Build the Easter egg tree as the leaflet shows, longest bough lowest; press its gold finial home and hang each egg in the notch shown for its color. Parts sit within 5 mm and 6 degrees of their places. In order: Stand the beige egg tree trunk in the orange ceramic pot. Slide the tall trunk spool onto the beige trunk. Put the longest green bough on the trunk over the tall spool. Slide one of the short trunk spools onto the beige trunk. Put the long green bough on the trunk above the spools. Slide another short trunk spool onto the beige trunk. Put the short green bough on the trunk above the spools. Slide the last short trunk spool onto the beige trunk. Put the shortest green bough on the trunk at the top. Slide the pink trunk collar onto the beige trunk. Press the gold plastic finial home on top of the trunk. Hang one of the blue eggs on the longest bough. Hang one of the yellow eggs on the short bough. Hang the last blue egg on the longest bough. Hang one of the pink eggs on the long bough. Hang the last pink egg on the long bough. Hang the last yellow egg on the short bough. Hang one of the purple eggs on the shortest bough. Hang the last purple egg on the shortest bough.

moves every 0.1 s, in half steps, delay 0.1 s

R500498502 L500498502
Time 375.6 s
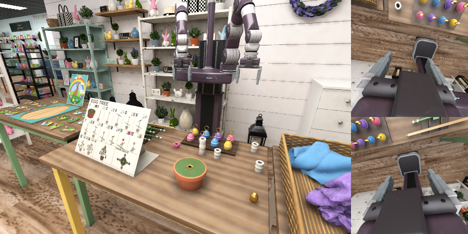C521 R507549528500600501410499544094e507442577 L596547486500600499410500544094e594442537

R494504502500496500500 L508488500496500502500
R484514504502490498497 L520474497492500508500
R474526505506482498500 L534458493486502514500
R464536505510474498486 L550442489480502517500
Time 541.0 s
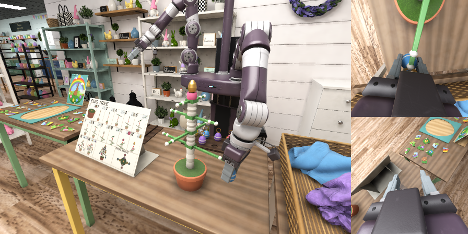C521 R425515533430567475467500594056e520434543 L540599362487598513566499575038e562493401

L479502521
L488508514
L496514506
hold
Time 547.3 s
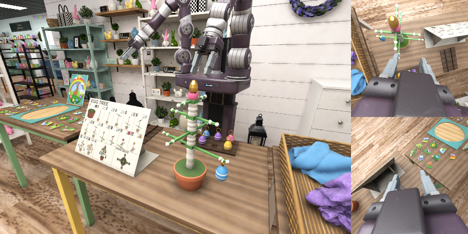C521 R414515525434567466454500589056e507434549 L521524416468590471432500574057e573434480

B496446573
B496444575
B496444576
B496445575
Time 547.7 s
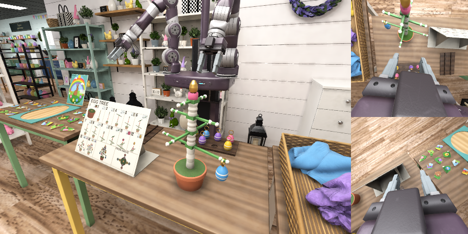C521 R401515510443567452435500576056e486434554 L530524427475590465418500557057e566434501

B495446572
B495449568
B496454563
B497460555
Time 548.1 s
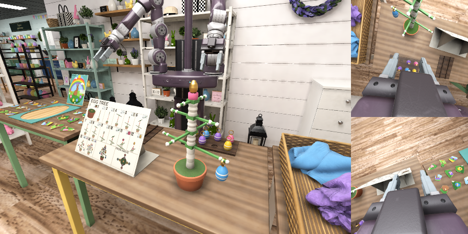C521 R391515493456567441420500560056e464434554 L535524440484590460407500537057e554434520

B497466545
L506502496502498500500 B497473535
B498482525
L506500500500500500500 B499491514
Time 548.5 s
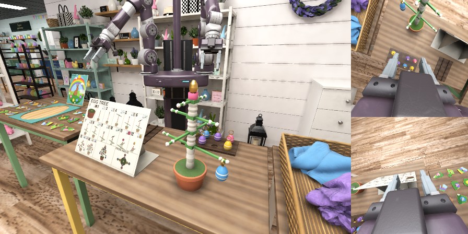C521 R386515480465567435412500548056e451434551 L536524448490591459403500523057e544434530

L506500500
hold
hold
hold
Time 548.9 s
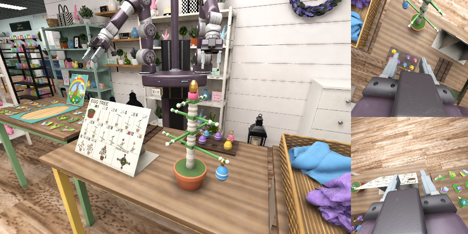C521 R387515477466567434411500545056e449434550 L538524450491591458402500520057e542434532

hold
L502516508500496504500
L506538514500492508500
L504560518498484512500
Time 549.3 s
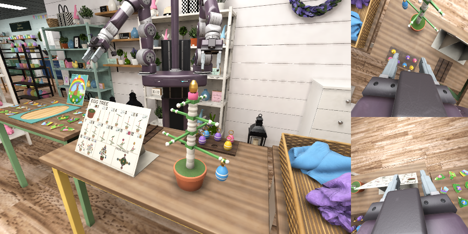C521 R386515478466567434411500545056e449434550 L537525450491590458402499519057e542434531

L499572524498476512500
L491572526498470508500
L481566526498466502500
L475560527500466498500
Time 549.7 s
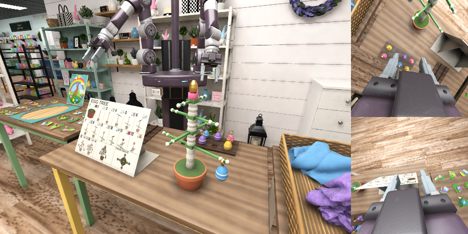C521 R387515478466567434411500545056e449434550 L537540454491589456400491503057e542436525

L473554525500466498500
L473552525498464496500e461522463
Re502502502 L473554527498464494500e455532469
L475556529498466494500
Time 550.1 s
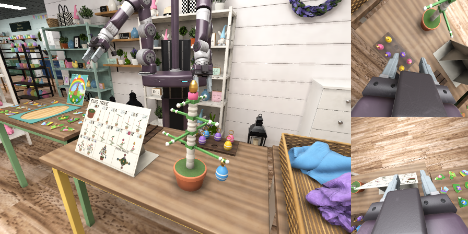C521 R387515477466567434411500546056e449434550 L531554460505589454403493475057e535440516

L475560533496468494500
L477564535494468494500
L479570537494466494500
L481574540494468494500
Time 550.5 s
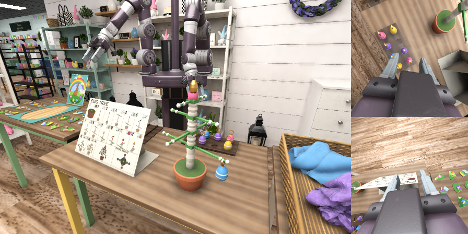C521 R387515478466567434411500546056e449434550 L526568467522587456413497451057e521450508

L481578544492468492500
L483580546492468492500
L485580546492468492500
L485580546494468492500
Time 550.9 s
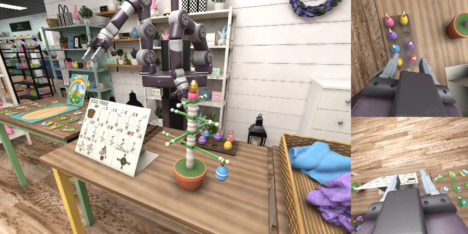C521 R386515478466567434411500546056e449434550 L521585476539582459429499430057e500469502

L485578546496468494500
L485568542496472494500
L487556536498476496500
L491540524500484498500
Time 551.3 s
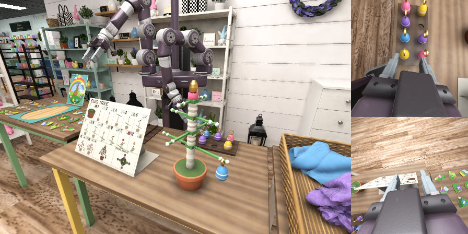C521 R386515478466567434411500546056e449434550 L517603486554577467448499415057e484489504

L496526514500490500500
L498512508500494500500
L500502504
hold
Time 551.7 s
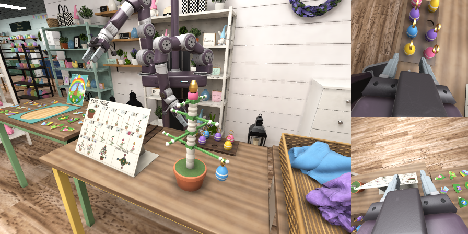C521 R386515478466567434411500545056e449434550 L516609489558576472457500410057e480496505

hold
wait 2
L504498500
hold
L502498500
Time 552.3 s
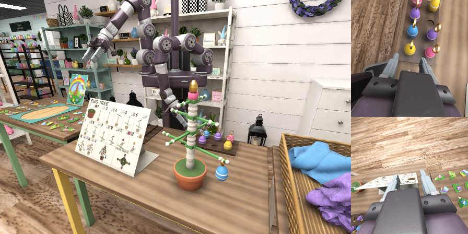C521 R386515478466567434411500545056e449434550 L516609489558576472456500410057e480496505

hold
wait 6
L510510496
L520522493
L530534487
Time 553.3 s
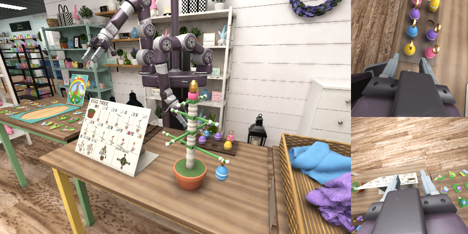C521 R386515478466567434411500545056e449434550 L517610489558576472456500410057e481497504

L534542483500502502500
L534542485
L530536489
L522526493
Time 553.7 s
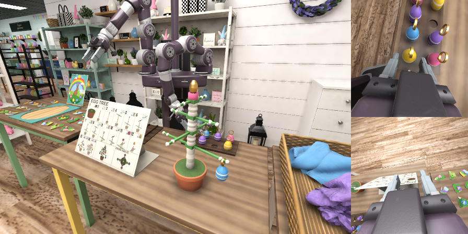C521 R386515477466567434411500545056e449434550 L524619485558577472456500410057e485506498

L514516494
L510510496
L508506498
L504502500
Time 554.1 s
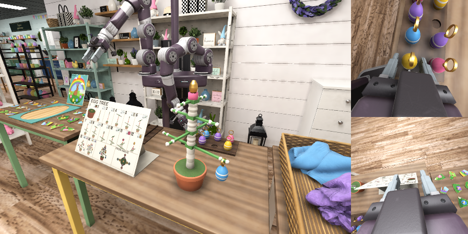C521 R386515478466567434411500545056e449434550 L527623484558577472456500410057e487511495

hold
hold
L502500500500500500460
L502500500500500500460
L502500502500500500460
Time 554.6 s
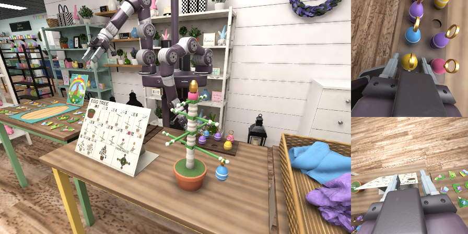C521 R386515478466567434411500545056e449434550 L527624484558577471456500410056e488511495

L502500502500500500490
R512504496500496500500 L502488502500500500490
R526518489502490500500 L502470502500500500490
R547536481502482498500 L504446500
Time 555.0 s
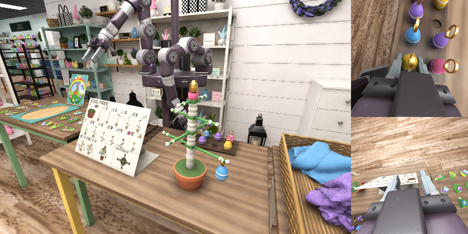C521 R387516477467567434410500544056e449434550 L527623484558576471456500410040e488510495

R567552472504472498500 L508422496500502502500
R581560468504468498500 L516414492500506502500
R589562470504466498500 L530418487500510504500
R593564474504464498500 L545422477500514506500
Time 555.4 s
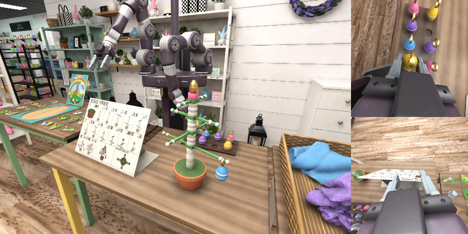C521 R400527471481570431404500527056e444435545 L529607483555578470453499412040e491494496

R595562481504466498500 L555426471500518508500
R596560489504466498500 L561428470498522508500
R602558497504466498500 L567430470496524508500
R602554503502468498500 L571432468494524506500
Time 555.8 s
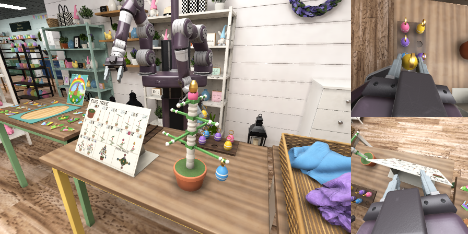C521 R420541466499572431400500501056e439439536 L539591477545581463441495419040e510475493

R602550509502468498500e509528466 L573436468492524502500e562466504
R604548515504468500500 L573440470490526500500
R604548517504470500500 L577440470490528502500
R605544523502470498500 L579438474488528498500
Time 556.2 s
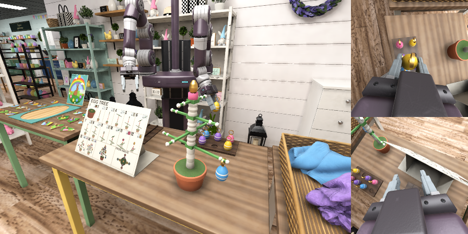C521 R442553467515574434402500478056e441445528 L555577469534580450427490433040e534462494

R605542529502470498500 L577438478484528496500
R603542529502472498500 L573434482484526496500
R601542531502472498500 L570428486486524496500
R599542531502470498500 L566422490488524494500
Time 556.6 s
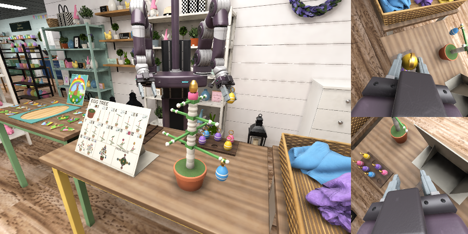C521 R465563472528575440409501458056e448451520 L572563464523573436414485451040e556452508

R599544531502470500500 L560418496488522494500
R599546529502472500500 L554416499490518494500
R599548527502472498500 L550412503494514492500
R595552525502472498500 L542408507498508492500
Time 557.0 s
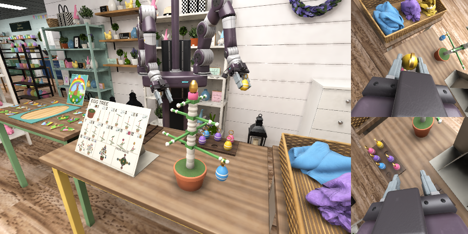C521 R487573477539576449420501440056e462460513 L586545463515567427407486467040e560442525

R591556522500472500500 L534406511500502490500
R588558516500472500500 L524410511502496488500
R586564512500472498500 L512420512506492488500
R584568508500472498500 L504436510506492490500
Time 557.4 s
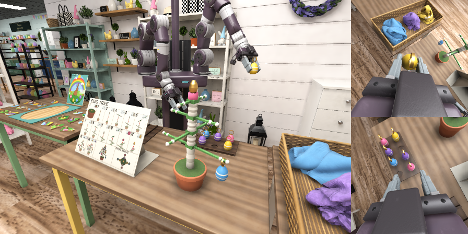C521 R508585481548577458434500425056e477472509 L595525465519566427405493469040e549435539

R578570504500474500500 L502458506504494494500
R572570500500476500500 L500474502502496496500
R562562498500478498500
R546548499500484498500
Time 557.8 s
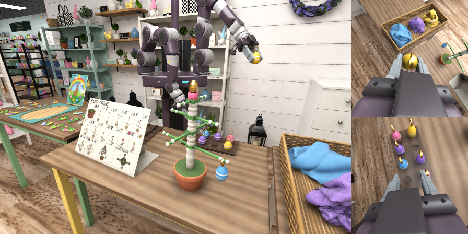C521 R525602482555577468450500414056e489488505 L596514467527567431407500464040e541434546

R530532499500490500500
R516518500500494500500
hold
hold
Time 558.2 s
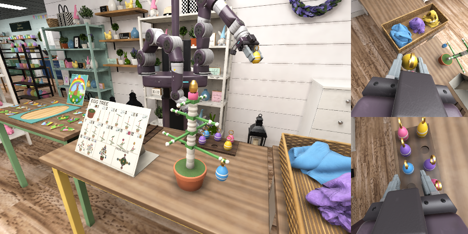C521 R533610481558577473458500409056e493496503 L596514467527567431407500464040e541434546

hold
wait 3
L494498504
L492496504
hold
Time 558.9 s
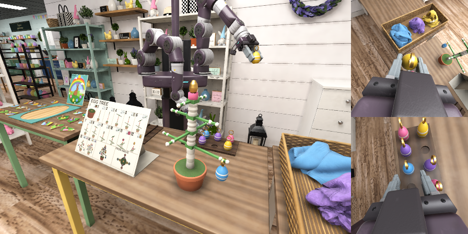C521 R533610481558577473458500409056e493497503 L596514467527567431407500464040e541434546

hold
hold
hold
hold
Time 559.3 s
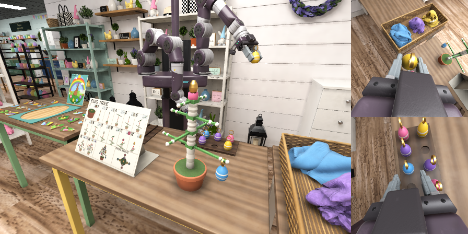C521 R533610481558577473458500409056e493497503 L596514467527567431407500464040e541434547

hold
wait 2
R512516498
R524536497
R530546493
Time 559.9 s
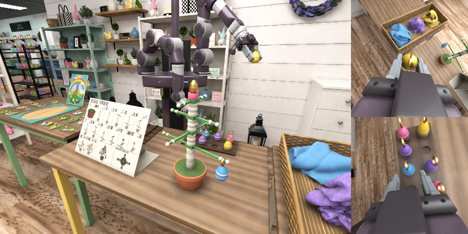C521 R535613481558577473458500409056e494498503 L595514467527567431407500464040e541434547

R534548489
R528540489
R518526492
R510514496
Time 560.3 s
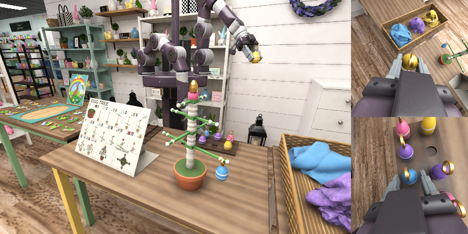C521 R542622478558577473458500409056e498509503 L596514467527567431407500464040e541434547

R504506500
R502502500 L498498502
hold
hold
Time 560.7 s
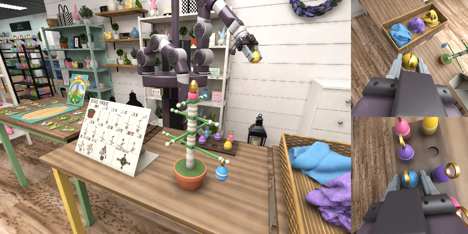C521 R543624478558577473458500409056e499512503 L595514467527567431407500464040e541434547

R498498502498500498460
R498498502498500498460
R498498502500500500460
R498498500500500500490
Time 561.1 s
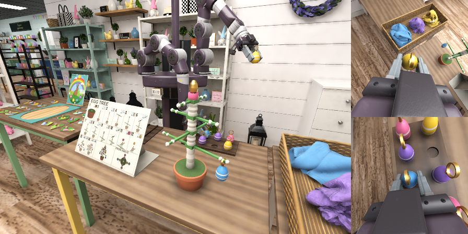C521 R543624478558576473458500409040e499512503 L595514467527567431407500464040e541434547

R498496500500500500490
R498478502500500500490
R498458502
R496438500500502500500
R492426498500506500500
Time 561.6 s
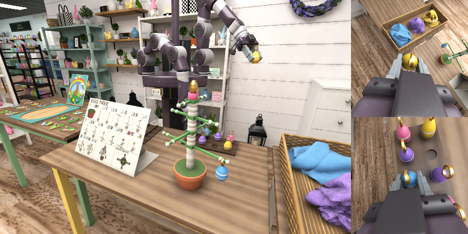C521 R543619478558576472458500409040e499507503 L596514467527567431407500464040e541434547

R486434492502510500500
R480450487502516500500
R471464479500524500500
R461474473500530500500
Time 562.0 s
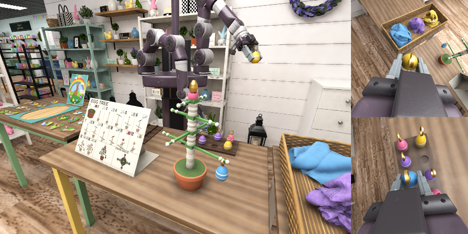C521 R540606476556577469451500413040e496494505 L595514467527567431407500464040e541434547

R455476471500534502500
R453478471500536502500
R453478471500538500500
R451482471500536500500
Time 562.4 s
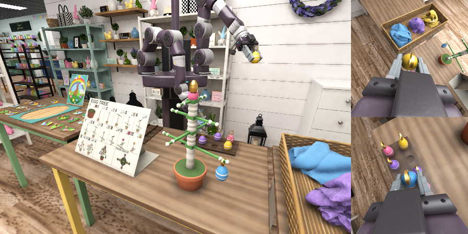C521 R531600470546577456431501428040e493488506 L596514467527567431407500464040e541434547

R451484469500536502500
R451486469500536502500
R449488469500538500500
R447490469500538500500
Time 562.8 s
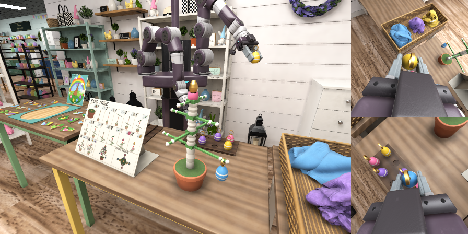C521 R521597463533578446414500449040e491484506 L596514467527567431407500464040e541434547

R449490469500538500500
R449492469500536502500
R447494469500536502500
R449496471500538500500
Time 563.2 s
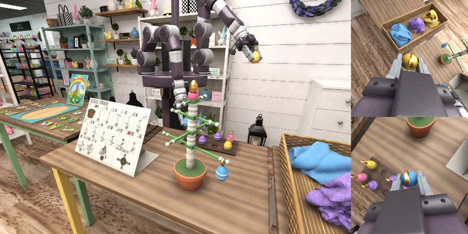C521 R510595456517578439403501474040e489483504 L596514467527567431407500464040e541434547

R449496469500538500500
R449496469500536502500
R449498469498536502500
R449498469498536500500
